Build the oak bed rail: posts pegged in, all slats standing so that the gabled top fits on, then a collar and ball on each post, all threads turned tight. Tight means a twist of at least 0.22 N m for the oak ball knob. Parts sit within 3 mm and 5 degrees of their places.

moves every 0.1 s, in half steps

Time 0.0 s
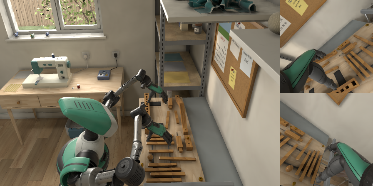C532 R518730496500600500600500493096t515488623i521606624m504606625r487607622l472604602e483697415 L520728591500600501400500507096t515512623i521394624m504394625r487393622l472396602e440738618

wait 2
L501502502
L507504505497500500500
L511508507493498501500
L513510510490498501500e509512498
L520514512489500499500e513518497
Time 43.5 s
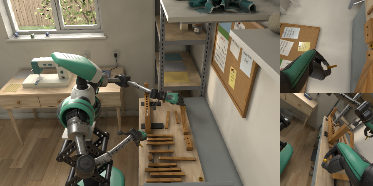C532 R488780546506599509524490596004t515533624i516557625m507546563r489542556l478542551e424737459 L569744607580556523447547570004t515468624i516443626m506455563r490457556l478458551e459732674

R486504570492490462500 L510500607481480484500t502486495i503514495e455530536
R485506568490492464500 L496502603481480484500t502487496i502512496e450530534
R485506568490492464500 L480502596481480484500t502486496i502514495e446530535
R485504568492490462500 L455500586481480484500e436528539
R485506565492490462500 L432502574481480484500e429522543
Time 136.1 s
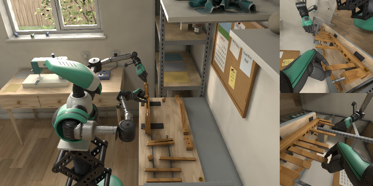C532 R503736606586551501499499600006t515532625i515562626m507544567r490541560l479540554e475714498 L502737687555584498506499600007t515471625i516440626m506457568r490459560l479460555e404700683

hold
hold
L499500498
L500500497500498500500
L503502495500496500500
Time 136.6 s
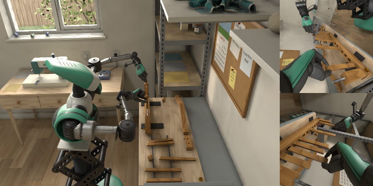C532 R503736606586551501499499600006t515532625i515562626m507544567r490541560l479540554e475714498 L502738687555584499505499600007t515471625i516440626m506457568r490459560l479460555e404700683

L505504493
L505504493500498500500
L503502495500498500500
hold
R499500498
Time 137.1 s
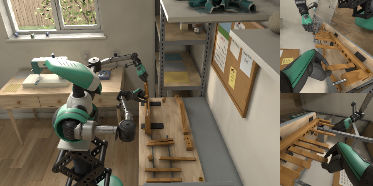C532 R503736606586551501499499600006t515532625i515562626m507544567r490541560l479540554e475714498 L503738686555584500503499600007t515471625i516440626m506457568r490459560l479460555e404700683

hold
hold
Lt502493499
hold
hold
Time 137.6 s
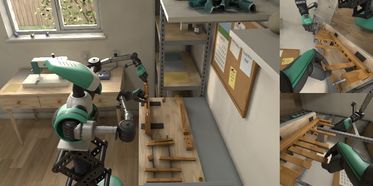C532 R503736606586551501499499600006t515532625i515562626m507544567r490541560l479540554e475714498 L503738686555584500503499600007t516471625i516440626m506457568r490459560l479460555e404700683

hold
R503500500 L500500500
R506502500 L500502500500498500500
R506504500 L500504500
R503506500 L500506500
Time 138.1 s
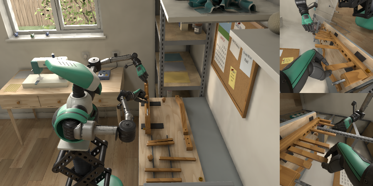C532 R504737606586551501499499600006t515532625i515562626m507544567r490541560l479540554e475714498 L503739686555584500502499600007t517471625i516440626m506457568r490459560l479460555e403700683

R502508499 L498508501499500498500
R500510500 L497510503497500497500t500493498
R500498500 L500498500500500500500
L503498497
hold
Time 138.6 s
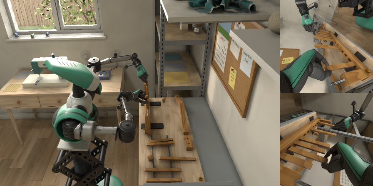C532 R504737606586551501499499600006t515532625i515562626m507544567r490541560l479540554e475715498 L503740686555583500502499600007t516471625i516440626m506457568r490459560l479460555e403700683

hold
hold
hold
R502500499 L499494498
L499488498
L499488498
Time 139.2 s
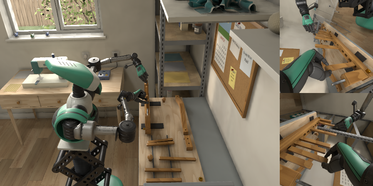C532 R504738606586551501499499600006t515532625i515562626m507544567r490541560l479540554e475715498 L503739686555583500502499600007t516471625i516440626m506457568r490459560l479460555e403699683

hold
hold
L500498500499500498500
hold
hold
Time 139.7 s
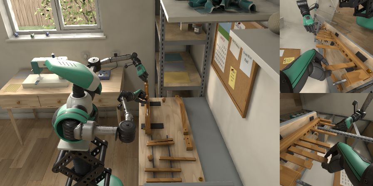C532 R504738606586551501499499600006t515532625i515562626m507544567r490541560l479540554e475715498 L503738686556583499502500600007t516471625i516440626m506457568r490459560l479460555e403699683

hold
R498500501500498500500
R497502500
R499506498
R497508500500500497500
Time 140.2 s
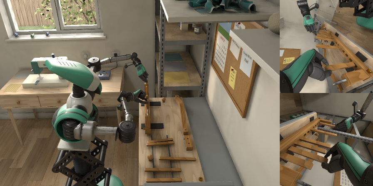C532 R504738606586551502498499600006t515532625i515562626m507544567r490541560l479540554e475715498 L503738686556583499502500600007t516471625i516440626m506457568r490459560l479460555e403699683

R494510500
R493510501500500497500
R496510498500500497500
R497512500500500497500
R499512498
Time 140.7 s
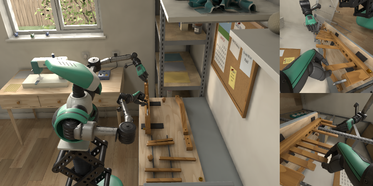C532 R503741606587548502498499600006t515532625i515562626m507544567r490541560l479540554e475717498 L503738686556583499502500600007t516471625i516440626m506457568r490459560l479460555e403699683

R500510500 L500500500
R500510500
R500510500
R499512498
R499512498
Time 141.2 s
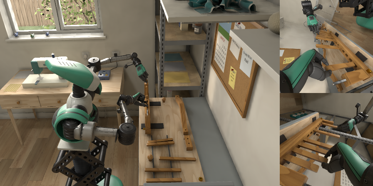C532 R503744606588548502498499600006t515532625i515562626m507544567r490541560l479540554e475719498 L503738686556583499502500600007t516471625i516440626m506457568r490459560l479460555e403699683

R500510500
R500508500
R500506500
hold
hold
hold
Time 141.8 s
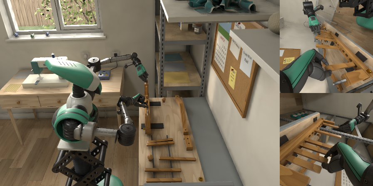C532 R503746606588548502498499600006t515532625i515562626m507544567r490541560l479540554e475720498 L503738686556583499502500600007t516471625i516440626m506457568r490459560l479460555e403699683

Rt502508498 L500500503
L501502507500502500500
L502502509
R500502500 L502502506500502500500
L503500503
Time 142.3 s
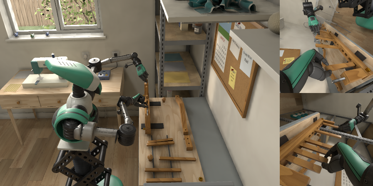C532 R503746606588548502498499600006t515532625i515562626m507544567r490541560l479540554e475720498 L504739687556583498503500600007t516471625i516440626m506457568r490459560l479460555e404701683

hold
hold
hold
hold
hold
L500500500
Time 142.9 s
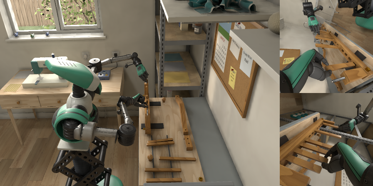C532 R503746606588548502498499600006t515532625i515562626m507544567r490541560l479540554e475720498 L504739687556583498503500600007t516471625i516440626m506457568r490459560l479460555e405701683

L498502501500502500500
L498506501
L500508500
L499510498502502499500
L496510501
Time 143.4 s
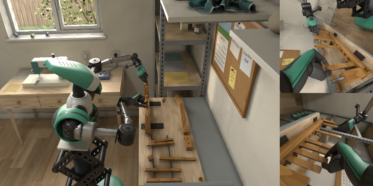C532 R503746606588548502498499600006t515532625i515562626m507544567r490541560l479540554e475720498 L503741687556583498505499600007t516471625i516440626m506457568r490459560l479460555e405701683

L493508501500500497500
L494508500499500496500
L494508500499500496500
L497510500500500497500
L500510500
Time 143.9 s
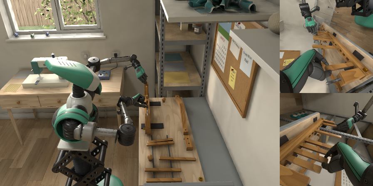C532 R503746606588548502498499600006t515532625i515562626m507544567r490541560l479540554e475720498 L502743687559581498505499600007t516471625i516440626m506457568r490459560l479460555e402699683

L500512500
L500512500
L500512500
L500510500
L500510500
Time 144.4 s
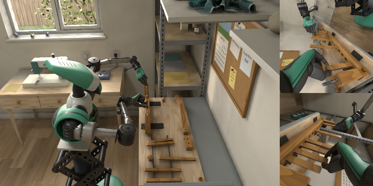C532 R503746606588548502498499600006t515532625i515562626m507544567r490541560l479540554e475720498 L502746687559581498505499600007t516471625i516440626m506457568r490459560l479460555e403699683

L500510500
L500512500
L500508500
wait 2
L502502499
L502504499
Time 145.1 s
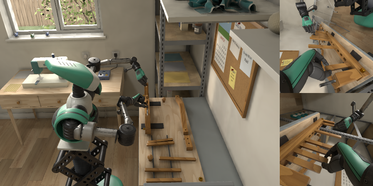C532 R503746606588548502498499600006t515532625i515562626m507544567r490541560l479540554e475720498 L502748687559581498505499600007t516471625i516440626m506457568r490459560l479460555e403699683

L502506499
L502508499501498502500
hold
R501500502 L500498500500500500500
L498498501
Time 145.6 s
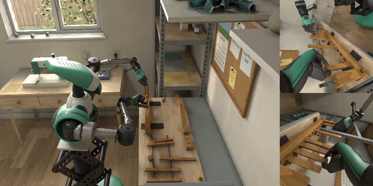C532 R503746606588548502498499600006t515532625i515562626m507544567r490541560l479540554e475720498 L502748687559581499504499600007t515471625i516440626m506457568r490459560l479460555e402699683

hold
hold
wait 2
R499500498t502505499i501496499 Lt500496499i500504499
R497498500t500501500i500499500 L500498500t500499500i500501500
R493496498t500499500i500501500 L497496500t500501500i500499500
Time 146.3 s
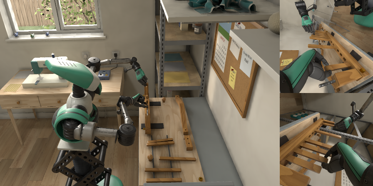C532 R503746606588548502498499600007t515531625i515563626m507544567r490541560l479540554e475720498 L502748687559581498504499600008t516472625i515440626m506457568r490459560l479460555e402699683

R485494495t500498500i500501500 L497494500t500502500i500499500
R473492481500500506500t500498500i500502500 L494490500t500502500i500498500
R462494464499498511500t500497500i500503500 L492482499t500502500i500497500
R453502442499498517500m500500502r500500502l500500502 L489462499t500506499i499491499m500500502r500500502l500500501
R452510425498498523500i500501499m500501503l500499504 L489442499t500510499i499487499r500501503l500500502
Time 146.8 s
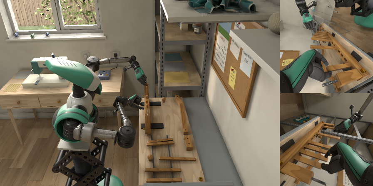C532 R494746599584555503497500600012t515528625i515566626m507544567r490541560l479540554e474720491 L500744687559581498504499600014t515475625i515436626m506457568r490459561l479460555e401697682

R462516412498498525500m500501504e484498414 L492420499t500507499m500499503r500501504
R475520406496498527500m500501503r500500502 L497406500t500502500i500495500m500499503l500500502
R498522405496496529500t500500499r500500502l500500502 L506410500m500500502r500500502
R520522404496496529500m500500502r500500502 L513426500m500500502r500500502l500500502
R540522402495498528500r500500502l501500501 L516450500m500500502
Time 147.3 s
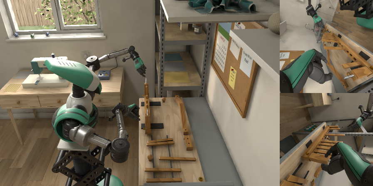C532 R489751574568573504494501600013t515528624i515566625m507545571r490541564l478539559e466719465 L500722687559581499504499600025t515481624i515426625m506456572r490460565l478460558e402697682

R552524403496498527500r500500502 L513472500l500501501
R554524404498498528500m500499501 L508488501m500500502l501501501
R554522404498498528500r500499501 L503496500
R556520405498498528500m500499501
R560520410498496528500m499500501
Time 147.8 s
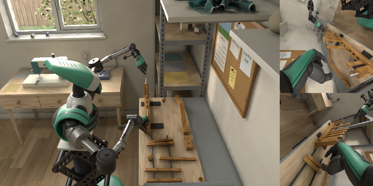C532 R503758548548588503491501600013t515527624i515566625m507544573r490540566l479539559e452715446 L502718687559581499504499600025t515481624i515426625m506456574r490460566l479461559e406701683

R568520416496496527500
R577520424496496527500m500500501e507498505
R586518432495498528500
R594514438495498528500
R598512442498496528500
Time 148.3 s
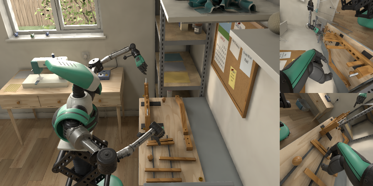C532 R523763528524597502488501599013t515527624i515566625m506544574r490540566l479539559e455716449 L502718687559581499504499600025t515481624i515426625m506456574r490460566l479461559e406701683

R597514444496498527500
R586514450495498522500
R576510456497498518500
R556508468496500514500
R539506477497500508500
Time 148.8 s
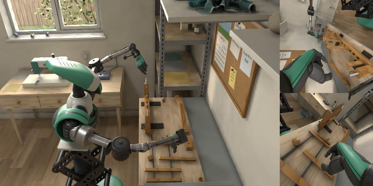C532 R544766516503600501486499599013t515527624i515566625m507544574r490540566l479539559e469717471 L502718687559581499504498600025t515481624i515426625m506456574r490460566l479461559e406701683

R520502486498500504500
hold
hold
hold
hold
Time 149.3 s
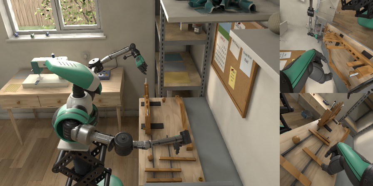C532 R546767514502600501486499599013t515527624i515566625m507544574r490540566l479539559e471716476 L502718687559581499504499600025t515481624i515426625m506456574r490460566l479461559e406701683

B500504500
B500513500
B500525500
B500535500
R500498513497500500500 B500543500
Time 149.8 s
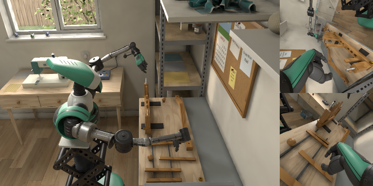C532 R546767522502600501486499599013t515527624i515566625m507544574r490540566l479539559e471716485 L502718695559581499504498600025t515481624i515426625m506456574r490460566l479461559e406701692

B500548500
B499551499
B499551499
B500549500
R499498498 B500544500
